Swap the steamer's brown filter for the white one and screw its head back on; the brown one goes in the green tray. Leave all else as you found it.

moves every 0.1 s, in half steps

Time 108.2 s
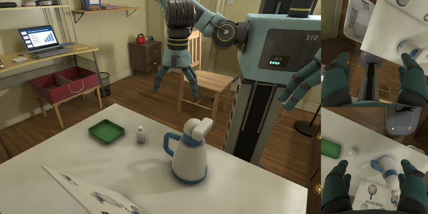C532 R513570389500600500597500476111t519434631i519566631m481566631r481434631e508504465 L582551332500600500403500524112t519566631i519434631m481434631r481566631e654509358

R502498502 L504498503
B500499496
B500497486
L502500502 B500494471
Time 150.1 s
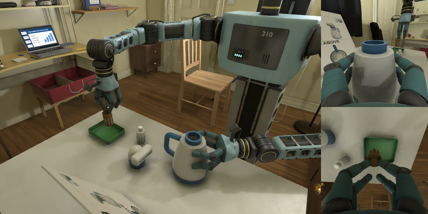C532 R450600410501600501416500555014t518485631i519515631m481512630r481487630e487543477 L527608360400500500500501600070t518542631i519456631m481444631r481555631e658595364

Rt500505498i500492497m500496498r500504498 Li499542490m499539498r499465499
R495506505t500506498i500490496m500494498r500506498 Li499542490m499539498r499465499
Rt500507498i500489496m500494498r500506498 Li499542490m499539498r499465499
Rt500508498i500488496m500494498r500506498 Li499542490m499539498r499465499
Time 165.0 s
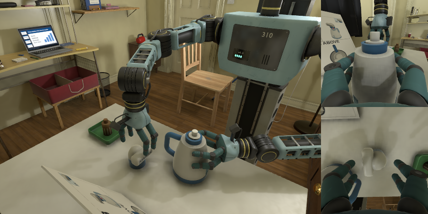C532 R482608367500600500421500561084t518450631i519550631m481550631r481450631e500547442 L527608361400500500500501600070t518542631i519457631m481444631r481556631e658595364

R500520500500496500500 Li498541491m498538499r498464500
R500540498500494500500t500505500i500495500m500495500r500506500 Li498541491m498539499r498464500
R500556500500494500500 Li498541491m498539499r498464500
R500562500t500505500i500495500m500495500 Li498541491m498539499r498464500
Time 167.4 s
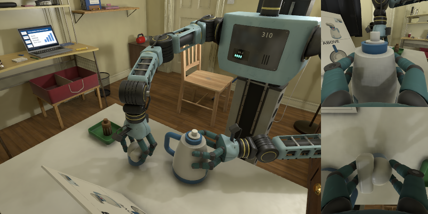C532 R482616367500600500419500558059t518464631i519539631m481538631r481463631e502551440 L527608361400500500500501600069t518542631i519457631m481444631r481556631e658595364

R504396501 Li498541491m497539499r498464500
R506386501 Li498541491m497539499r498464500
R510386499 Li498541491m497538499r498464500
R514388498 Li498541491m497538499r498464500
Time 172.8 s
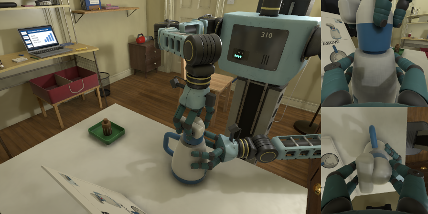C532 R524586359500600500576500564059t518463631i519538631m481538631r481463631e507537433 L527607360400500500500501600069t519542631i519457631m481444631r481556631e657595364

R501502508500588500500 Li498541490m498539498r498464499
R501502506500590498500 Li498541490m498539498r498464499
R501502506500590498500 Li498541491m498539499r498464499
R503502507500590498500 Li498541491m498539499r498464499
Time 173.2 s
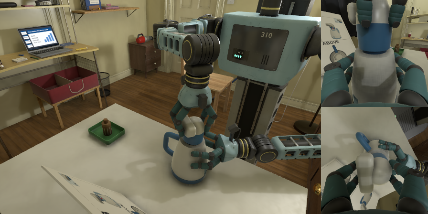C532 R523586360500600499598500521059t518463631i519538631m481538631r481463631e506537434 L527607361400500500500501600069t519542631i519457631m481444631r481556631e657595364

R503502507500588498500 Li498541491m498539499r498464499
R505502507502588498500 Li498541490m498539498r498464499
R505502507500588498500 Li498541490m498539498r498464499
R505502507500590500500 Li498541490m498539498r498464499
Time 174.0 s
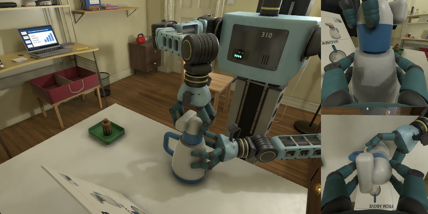C532 R523586362500600499580499440059t518463631i519539631m481538631r481462631e504538436 L527608361400500501501501600069t519542631i519457631m481444631r481556631e657595364

R503488505t500498500i500502500m500502500r500498500 Li498541491m498538499r498464500
R503470505t500496500i500504500m500504500r500496500 Li498541491m498538499r498464500
R503448505500494500500t500490500i500510500m500510500r500490500 Li498541491m498538499r498464500
R501432504500478500500t500487500i500511500m500512500r500488500 Li498541491m498538499r498464499
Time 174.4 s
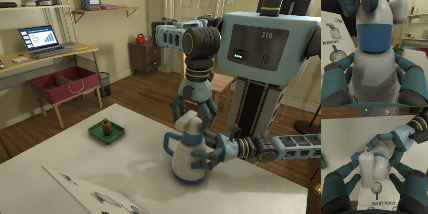C532 R524581362500600499579500439073t518456631i519545631m481545631r481456631e504536436 L527608361400500500500501600069t519542631i519457631m481444631r481556631e657596364

R502440502500448500500t500491500i500508500m500509500r500491500 Li498541490m498538498r498464499
R502460500502410500500i500503500m500503500r500496500 Li498541490m498538498r498464499
R504482501500380500500 Li498541490m498538498r498464499
R504494501500362500500 Li498541491m498538499r498464499
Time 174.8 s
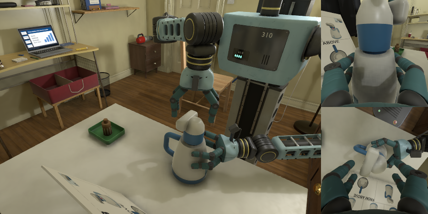C532 R524575362500600500599500483084t518449631i519550631m481551631r481450631e505532436 L527608361400500500500501600069t519542631i519457631m481444631r481556631e658595364

R502498500500356500500 Li498541491m498538499r498464499
R502498500500354500500 Li498541491m498538499r498464500
R502500500500354500500 Li498541490m498538498r498464499
R502500500500354500500t500501500 Li498541490m498538498r498464499
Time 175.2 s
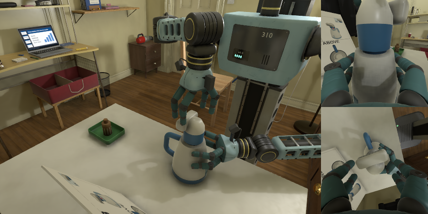C532 R524575362501600500580499560084t518449631i519550631m481550631r481450631e506533435 L527608361400500500500501600069t519542631i519457631m481444631r481556631e658595364

R502500500500354502500 Li498541491m498538499r498464499
R504498501498356502500 Li498541491m498538499r498464499
R504498503498356500500 Li498541491m498538499r499464500
R504498503500354500500 Li498541490m498538498r499464499
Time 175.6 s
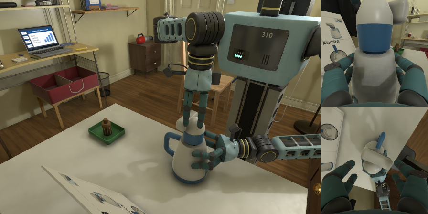C532 R525575362500600500512500599083t518450631i519550631m481550631r481450631e506533435 L527608361400500500500501600069t519542631i519457631m481444631r481556631e658595364

R502500502500354500500 Li498541490m498538498r499464499
R502500500500354500500 Li498541491m498538499r499464499
R502512500500370500500t500506500i500495500m500496500r500504500 Li498541491m498538499r499464499
R502536500498398500500 Li498541490m498538498r499464499
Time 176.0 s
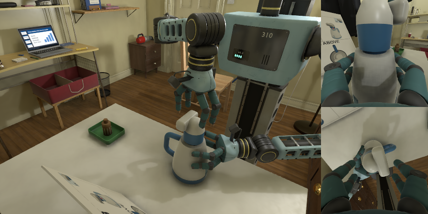C532 R525576362500600500439500579079t518453631i519548631m481549631r481451631e506533435 L527608360400500500500501600069t519542631i519457631m481444631r481556631e658595364

R502554502498434500500t500506500i500495500m500496500r500504500 Li498541490m498538498r499464499
R500564502498464500500t500506500i500495500m500496500r500504500 Li498541490m498538498r499464499
R500552502t500506500i500495500m500496500r500504500 Li498541491m498538499r499464499
R499534504t500506500i500495500m500496500r500504500 Li498541491m498538499r499464499
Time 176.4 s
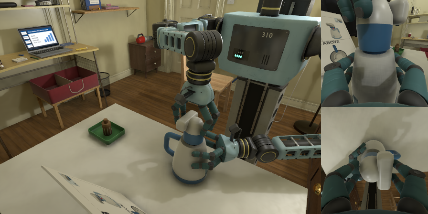C532 R525585362500600500423500564066t518460631i519543631m481545631r481456631e505537435 L527608360400500500500501600069t519542631i519457631m481444631r481556631e658595364

Rt500506500i500495500m500496500r500504500 Li498541490m498538498r499464499
Rt500505500i500499500m500496500r500504500 Li498541490m498538498r499464499
Rt500500501m500495500r500505500 Li499541490m498538498r499464499
Rm500501500 Li499541491m498538499r499464499
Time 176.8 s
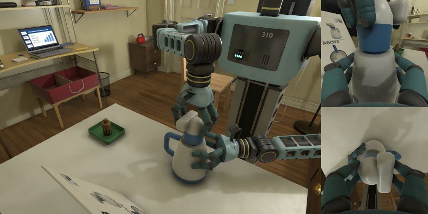C532 R525586362500600500423500564064t518461631i519542631m481542631r481460631e505538436 L527608360400500500500501600069t519542631i519457631m481444631r481556631e658595364

R500500502500504500500m500501500r500505500 Li499541491m498538499r499464499
R502500502500514500500r500505500 Li499541490m498538498r499464499
R502500502500530500500t500500499r500505500 Li499541490m498538498r499464499
R504500503500554500500i500498500m500498500r500501500 Li499541490m498538498r499464499
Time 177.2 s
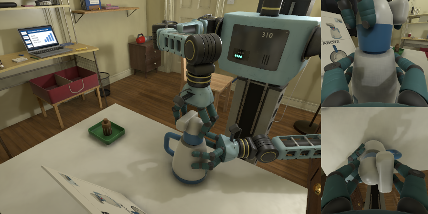C532 R525586362500600500429500571065t518461631i519542631m481544631r481464631e505538436 L527608360400500500500501600069t519542631i519457631m481444631r481556631e658595364

R503500505500578500500t500510499i500483499m500482499r500514498 Li499541491m498538499r499464499
R504500503500604500500t500520496i500469494m500468494r500529492 Li499541491m498538499r499464499
R504500503500624500500t500526494i500460489m500458489r500539486 Li499541490m498538498r499464499
R506500501500636500500 Li499541490m498538498r499464499
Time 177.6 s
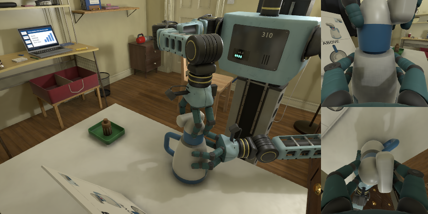C532 R526586362500600500479500598059t519464630i519539631m481541631r481466631e505538436 L527608361400500501501501600069t519542631i519457631m481444631r481556631e658595364

R504500501500642502500 Li499541490m498538498r499464499
R504500501500642502500r500537487 Li499541491m498538499r499463499
R502500500500644500500 Li499541491m499538499r499463499
R502500498500644500500 Li499541491m499538499r499464499
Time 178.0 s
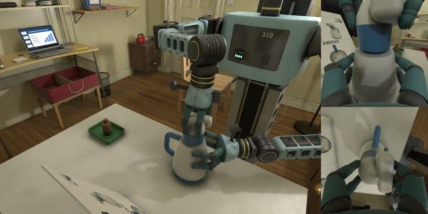C532 R527586361500600500555500584059t519464630i519539631m481541631r481466631e505538435 L527608360400500501501501600069t519542631i519457631m481444631r481556631e658595363

R500500500500644500500 Li499541490m499538498r499464499
R500500500500642500500 Li499541490m499538498r499464499
R498500500502642502500 Li499541491m499538499r499464500
R498500500502644502500 Li499541491m499538499r499464499
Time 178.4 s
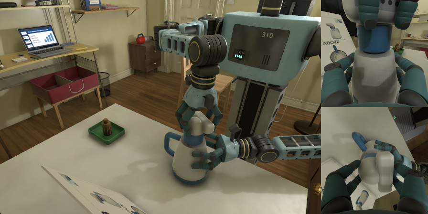C532 R527586360500600500598500520059t519464630i519539631m481541631r481466631e506539434 L527607360400500500500501600069t519542631i519457631m481444631r481556631e658595364

R498500502502642502500 Li499541491m499538499r499464499
R498500502500630500500 Li499541491m499538499r499464499
R497500504500614500500 Li499541491m499538499r499464500
R497500504500590500500 Li499541491m499538499r499464500
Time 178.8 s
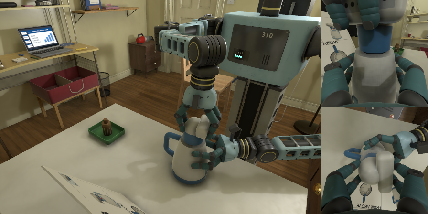C532 R527587359500600500587500451059t519464630i519539631m481541631r481466631e507539433 L527607360400500500500502600069t519542631i519457631m481444631r481556631e658595364

R497500504502566500500t500518497i500470494m500469494r500529492 Li499541491m499538499r499464499
R499500504502540500500t500506499i500490499m500489499r500510498 Li499541491m499538499r499464499
Rt500499500i500501500m500501500r500499500 Li499541490m499538498r499464499
Rt500497500i500503500m500503500r500497500 Li499541490m499538498r499464499
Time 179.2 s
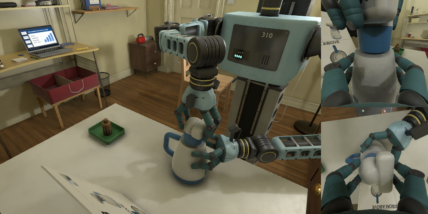C532 R526587359500600501574500432062t519463630i519541631m481544631r481465631e507539433 L527607360400500500500501600069t519542631i519457631m481444631r481556631e657595364

Rt500495500i500504500m500504500r500495500 Li499541490m499538498r499464499
Rt500486500i500512500m500511500r500483500 Li499541491m499539499r499464499
Rt500488501i500513500m500512500r500482500 Li499540491m499539499r499464499
Ri500506500m500507500r500489500 Li499541491m499539499r499464499
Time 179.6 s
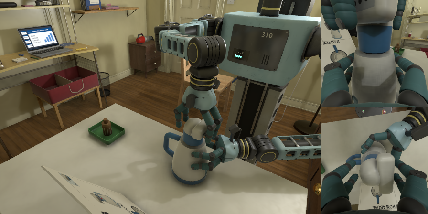C532 R527587360500600501573501432085t519450631i519552631m481554631r481450631e507539433 L527608360400500500500501600069t519542631i519457631m481444631r481556631e657595364

Rt500498500m500498500r500497500 Li499541490m499539498r499464499
Ri500497500 Li499541490m499539498r499464499
Li499541490m499539498r499464499
Rr500501500 Li499541490m499539498r499464499
R502496502 Li499541490m499539498r499464499
